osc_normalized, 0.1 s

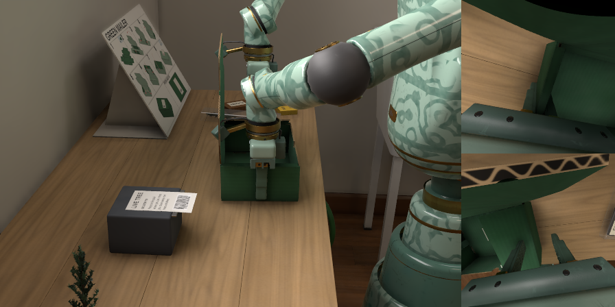R 432 -147 904, 0 7 -100, 1 -100 -7, 53. L 429 119 822, 0 0 -100, 0 -100 0, 9. Base. Camera 483 1293 1391, 1 -92 -38, -100 -1 0

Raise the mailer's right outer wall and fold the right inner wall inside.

[0.000, 0.040, -0.056, -0.029, -0.001, -0.003, 0.15, 0.000, 0.000, 0.000, 0.000, 0.000, 0.000, 0.90, 0.000, 0.000, 0.000]
